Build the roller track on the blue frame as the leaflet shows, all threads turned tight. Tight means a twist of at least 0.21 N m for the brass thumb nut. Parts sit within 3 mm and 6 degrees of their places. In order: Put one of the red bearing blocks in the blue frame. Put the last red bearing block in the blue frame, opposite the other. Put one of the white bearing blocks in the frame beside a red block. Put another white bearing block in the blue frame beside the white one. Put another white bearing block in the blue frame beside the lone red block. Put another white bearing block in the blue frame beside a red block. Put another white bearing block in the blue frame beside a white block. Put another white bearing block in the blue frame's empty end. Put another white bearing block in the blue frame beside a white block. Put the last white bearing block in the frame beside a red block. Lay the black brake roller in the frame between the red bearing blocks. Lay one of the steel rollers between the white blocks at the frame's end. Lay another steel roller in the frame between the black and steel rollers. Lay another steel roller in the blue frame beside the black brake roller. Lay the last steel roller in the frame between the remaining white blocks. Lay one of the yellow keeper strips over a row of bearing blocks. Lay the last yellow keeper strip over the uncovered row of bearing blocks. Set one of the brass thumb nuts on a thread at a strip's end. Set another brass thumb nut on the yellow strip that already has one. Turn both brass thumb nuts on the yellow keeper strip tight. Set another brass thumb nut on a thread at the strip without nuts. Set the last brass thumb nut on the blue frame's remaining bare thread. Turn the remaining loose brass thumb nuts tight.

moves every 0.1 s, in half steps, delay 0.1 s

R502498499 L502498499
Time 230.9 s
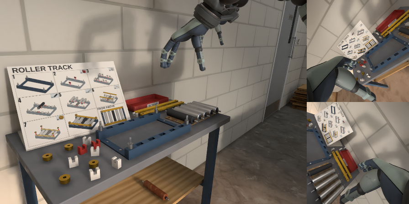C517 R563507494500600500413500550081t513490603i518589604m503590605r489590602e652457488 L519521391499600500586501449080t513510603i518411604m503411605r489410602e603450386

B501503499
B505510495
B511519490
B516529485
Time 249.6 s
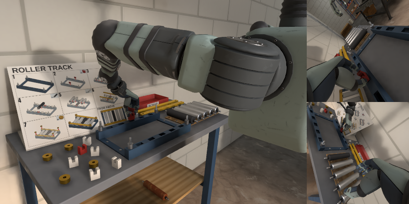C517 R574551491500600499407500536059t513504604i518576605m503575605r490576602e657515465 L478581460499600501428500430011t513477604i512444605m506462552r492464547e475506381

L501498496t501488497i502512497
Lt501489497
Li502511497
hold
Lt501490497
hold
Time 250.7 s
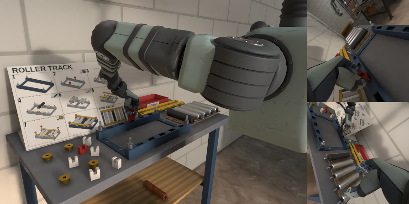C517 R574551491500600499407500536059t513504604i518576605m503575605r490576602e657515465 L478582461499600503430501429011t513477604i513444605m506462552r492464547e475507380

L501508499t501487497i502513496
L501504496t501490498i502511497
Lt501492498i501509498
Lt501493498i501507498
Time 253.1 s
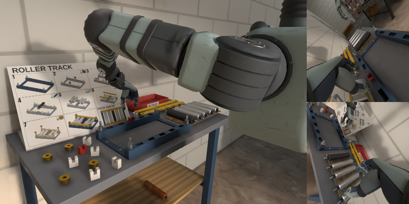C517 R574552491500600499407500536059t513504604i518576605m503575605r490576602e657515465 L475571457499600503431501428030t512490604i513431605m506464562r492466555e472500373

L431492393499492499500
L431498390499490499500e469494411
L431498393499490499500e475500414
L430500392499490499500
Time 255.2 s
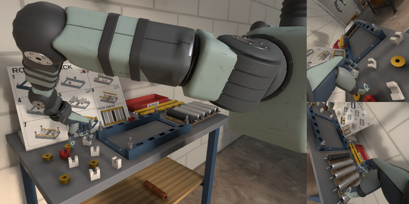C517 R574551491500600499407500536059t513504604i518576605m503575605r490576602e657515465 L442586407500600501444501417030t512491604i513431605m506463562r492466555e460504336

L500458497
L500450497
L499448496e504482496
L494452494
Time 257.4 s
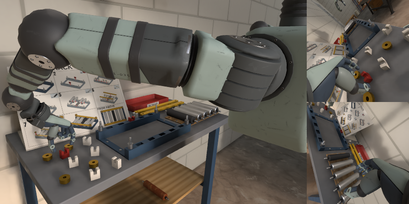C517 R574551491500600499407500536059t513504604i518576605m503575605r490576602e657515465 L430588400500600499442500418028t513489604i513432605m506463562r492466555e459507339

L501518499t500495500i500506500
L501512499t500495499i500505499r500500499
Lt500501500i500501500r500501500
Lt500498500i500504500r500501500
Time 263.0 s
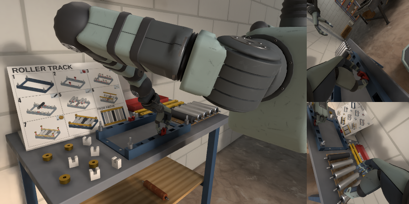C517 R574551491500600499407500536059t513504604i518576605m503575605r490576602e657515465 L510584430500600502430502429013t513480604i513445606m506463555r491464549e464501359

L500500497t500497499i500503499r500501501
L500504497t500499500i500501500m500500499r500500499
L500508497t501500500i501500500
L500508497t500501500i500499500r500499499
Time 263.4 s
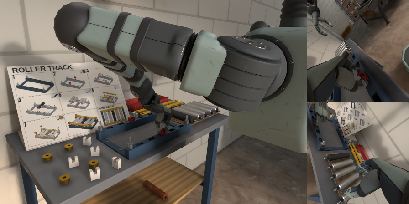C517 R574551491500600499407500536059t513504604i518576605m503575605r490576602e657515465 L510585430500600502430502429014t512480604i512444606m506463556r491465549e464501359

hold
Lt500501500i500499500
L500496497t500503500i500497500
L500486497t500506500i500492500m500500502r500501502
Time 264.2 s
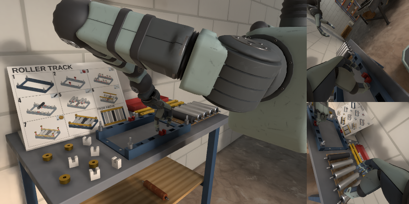C517 R574551491500600499407500536059t513504604i518576605m503575605r490576602e657515465 L510580430500600502430502429029t513490604i513432606m506463559r491466553e465499358

L484448496500486500500
L463456492500464500500e495486462
L439466491499442501500
L419480488500424500500
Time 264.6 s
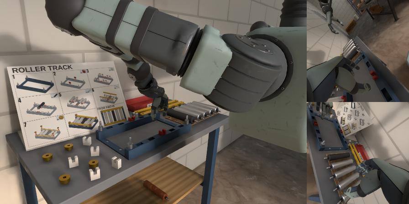C517 R574551491500600499407500536059t513504604i518576605m503575605r490576602e657515465 L504570429500600502444502417031t513491604i513431606m506463562r491467555e465493352

L408494488500412500500
L404500487497406500500
L404500487497406500500e501492493
L404500490499406501500e504492510
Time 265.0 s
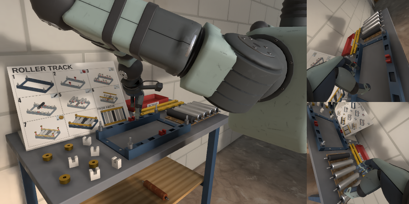C517 R574551491500600499407500536059t513504604i518576605m503575605r490576602e657515465 L485569427499600501504501400031t513491604i513431606m506463562r491467555e464491343

L402500488500406500500
L402498488499406501500
L402498488499406501500
L402500488499406501500
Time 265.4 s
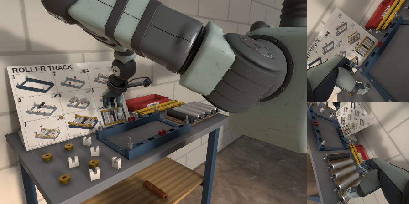C517 R574551491500600499407500536059t513504604i518576605m503575605r490576602e657515465 L462569424500600500572500431031t513491604i513431606m506463562r491467555e467487350

L405502488499408501500e516506566
L416514488500418500500e516518569
L432532489500432500500e520516568
L457542492499456501500
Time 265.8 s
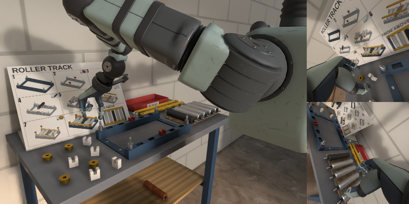C517 R574552491500600499407500536059t513504604i518576605m503575605r490576602e657515465 L446571423500600500597500478031t513491604i513431606m506463562r491467555e469488360

L480546495499480501500
L493550496
L500552497
L501544496
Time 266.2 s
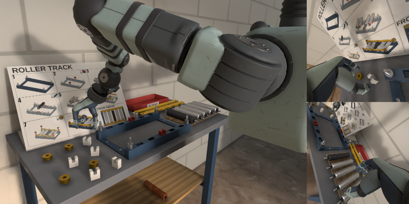C517 R574551491500600499407500536059t513504604i518576605m503575605r490576602e657515465 L441581422500600499600500492031t513491604i513431606m506463562r491467555e471493368

L501534499
L501518499
hold
hold
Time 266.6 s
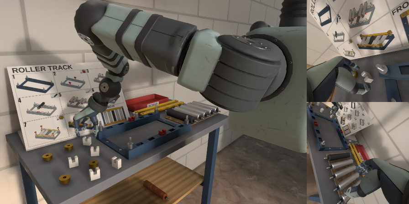C517 R574551491500600499407500536059t513504604i518576605m503575605r490576602e657515465 L441587422500600499600500492031t513491604i513431606m506463562r491467555e470498370

hold
hold
L500508500503500500500t500496500i500503500
L503516500503502500500t500492500i500506500
L501520499t500489500i500509500
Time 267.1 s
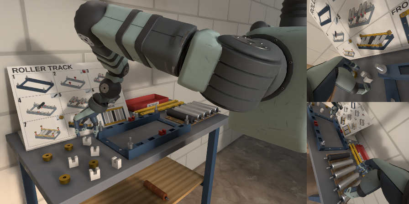C517 R574551491500600499407500536059t513504604i518576605m503575605r490576602e657515465 L442589423500600501600500491027t513488604i513433606m506463562r491467555e470499370

L500518497t500489500i500511500
Lt500497499i500504499
L501502499t500492498i501510498m500500499r500499499
Lt499500500i500503500m499500501r500500501
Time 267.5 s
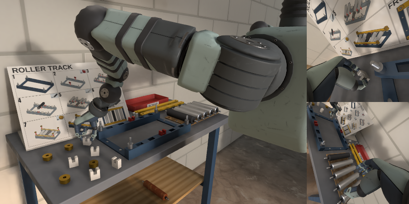C517 R574551491500600499407500536059t513504604i518576605m503575605r490576602e657515465 L442591423500600500600500491014t513479604i513442605m506463562r491466555e470500370

Lt500503500i500500501
Lt501496500i501504499m499500500r501500500
Lt502489497i502511496m500500497r500500497
Lt501482495i502518494
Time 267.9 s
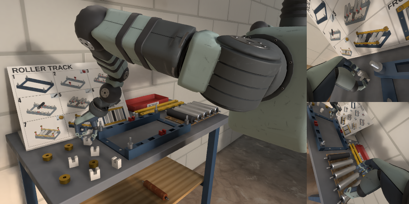C517 R574551491500600499407500536059t513504604i518576605m503575605r490576602e657515465 L442591423500600500600500491012t513479604i514444605m505463561r492466555e470500370

L500498497
L500488497t501484496i502515496m500500497r500500498
L500472497r500500498
L500448497m500500497r500500498
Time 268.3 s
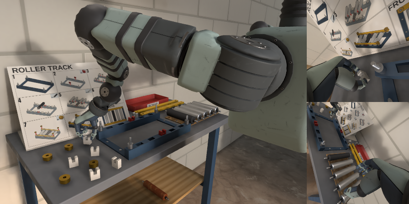C517 R574551491500600499407500536059t513504604i518576605m503575605r490576602e657515465 L442590423500600500600500491011t512478604i513445605m505463558r492466552e470500370

L501432496t502485496m500500497r500500498
L501432496t501487497i501513496r500500498
L500442497t501489497i501511496m500500498r500499498
L500448500500504500500t501490498i501510497m500499498r500499498
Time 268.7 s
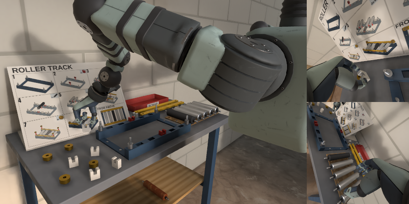C517 R574551491500600499407500536059t513504604i518576605m503575605r490576602e657515465 L442575423500600501600500491011t512478604i513445605m505463555r492466549e471490367

L504450504500512500500t501491498i501509498
L514456511500532500500t501489497i501511497r500499498e494480469
L523464520500554500500t501488497
L529478528500572500500t501489497r500499499
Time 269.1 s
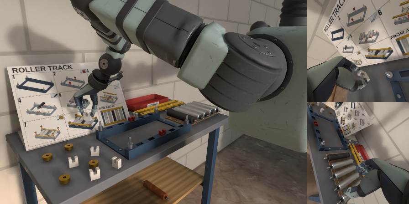C517 R574551491500600499407500536059t513504604i518576605m503575605r490576602e657515465 L444567425500600500597500475012t512478604i513445605m505462553r492465547e471486363

L531492534500584500500t501490498i502510497
L534500536501590499500t501491498r500499500
L536500538501592499500i502509498
L537498539501592499500t501490498
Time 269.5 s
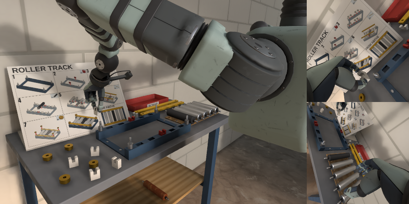C517 R574551491500600499407500536059t513504604i518576605m503575605r490576602e657515465 L450566432500600500565500424012t512479604i513445605m505462553r492464547e468485353

L536498538501592499500t501488497i501510497
L537500536501592499500t501489497i501511497e493524513
L536500538501592499500t501490498i501510497e499524533
L536500538503590500500e508520552
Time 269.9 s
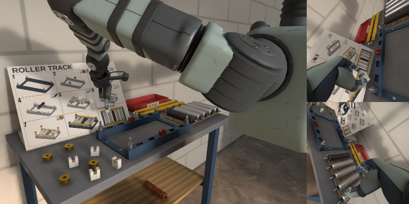C517 R574551491500600499407500536059t513504604i518576605m503575605r490576602e657515465 L459565442500600500496500400012t512478604i513445605m505462553r491464547e466490353

L534502536501588501500t501491498i501509498e515520565
L533508532500582500500
L529516528501572499500i501508498
L521534518501552499500t501492498i501508498
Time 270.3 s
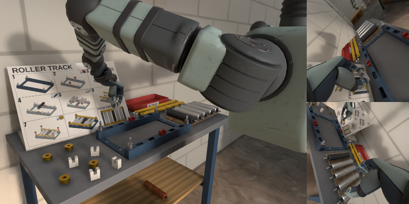C517 R574551491500600499407500536059t513504604i518576605m503575605r490576602e657515465 L466567450500600501440500420012t512478604i513444605m505462553r491464547e470494367

L513546510500530500500t501493498i501507498
L506550500500512500500t501494499i501506499
L503546497r500501501
L500538497t501491498i501509498
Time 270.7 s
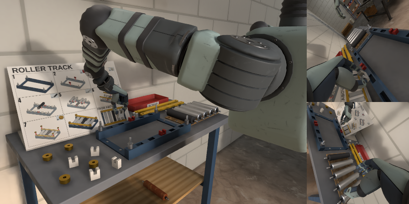C517 R574551491500600499407500536059t513504604i518576605m503575605r490576602e657515465 L467577451500600501430501429012t513479604i513444606m505462553r492464547e471501373

L500528497
L500516497i501508498
Lt500493499i501507498m500500501
Lt500495499i501506498
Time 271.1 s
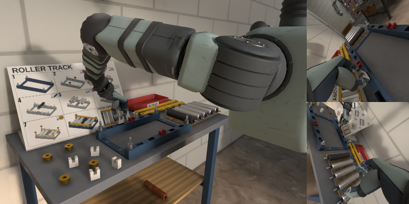C517 R574551491500600499407500536059t513504604i518576605m503575605r490576602e657515465 L467582451500600501430500429012t513478604i513444606m505462553r492465548e471504374

Li500505499m500500502r500500501
Lm500500502r500500502
Lt501491498i501509498
Lm501500500r500500499
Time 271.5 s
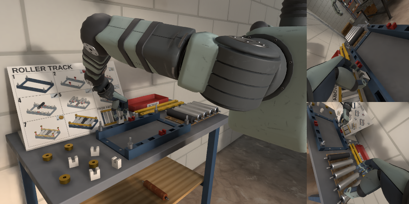C517 R574551491500600499407500536059t513504604i518576605m503575605r490576602e657515465 L467582451500600501430500429012t513478604i512444606m505463555r492465549e471504374

Lt500493499i501508498m500500499r500500499
Lt500494499i501507499
Li501506499m499500500
L501500496t500495499i500504499m500500501r500500501
L503504497501502499500t500496499m500500503r500501502
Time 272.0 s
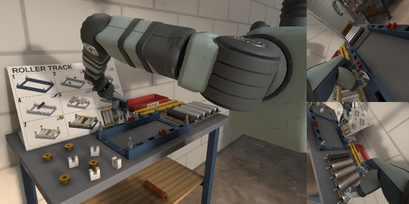C517 R574551491500600499407500536059t513504604i518576605m503575605r490576602e657515465 L467581451500600501430500428012t512479604i513444606m505463554r492465548e471504374

L504508499t500497499i500503499r500501503
L503510500m500501503r500501503
L501508499
L500504497t500494499i501507498
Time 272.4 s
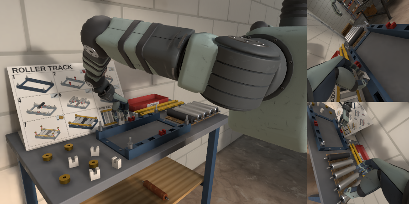C517 R574551491500600499407500536059t513504604i518576605m503575605r490576602e657515465 L468583452501600501429501429013t512479604i512443606m505463557r492466552e471505375

Lt501490498i502511497m500499499r500499498
Lt501488498i502512497m500500498r500500498
Lt501486497i502513497m500500497r500500498
Lt501487497r500500498
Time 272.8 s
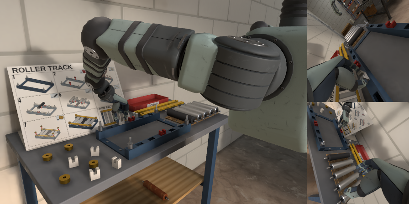C517 R574551491500600499407500536059t513504604i518576605m503575605r490576602e657515465 L468584452501600501429501429011t512478604i513445605m505463557r492465550e471505375

Lt501489497i501511497m500500498
Lt501492498i501508498m500499498r500499498
Lt501494499i501506499m500499499
L500500497t500496499i500504499
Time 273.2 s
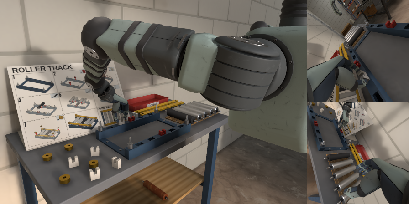C517 R574551491500600499407500536059t513504604i518576605m503575605r490576602e657515465 L468584452501600501429501429012t512478604i513444606m505463554r492465548e471505375

L500506497t500498500i500502500m500500501r500500501
L501510496t500499500i500500499m500501501r500501501
L501510496t500501500i500499500
hold
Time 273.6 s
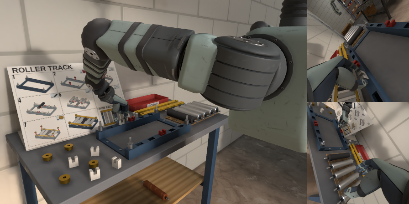C517 R574551491500600499407500536059t513504604i518576605m503575605r490576602e657515465 L468585452501600501429501429013t512479605i513443606m505463554r492465549e471506375

L500500497t500501500i500499500
L500496497t500503500i500498500
L500486497t500506500i500494500m500500502r500500502
L500474497t500509500i500491500m500500505r500501504
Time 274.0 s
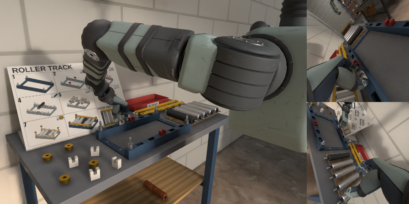C517 R574551491500600499407500536059t513504604i518576605m503575605r490576602e657515465 L468586452501600501429501429016t512481605i513441606m505464555r492465549e471506375

L500462497t501509500i500491500m500500505r500501505
L500454497499500499500t501506500m500500505r500500504
L500448492499502499500r500500503
L497450480500506500500
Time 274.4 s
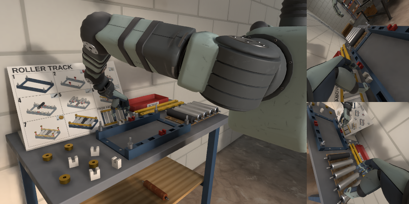C517 R574551491500600499407500536059t513504604i518576605m503575605r490576602e657515465 L468577452501600500429501429029t513490605i513432606m505464561r492466554e472500373

L485456449500518500500
L474464418500528500500m500500501
L467478394500536500500
L464492380500542500500
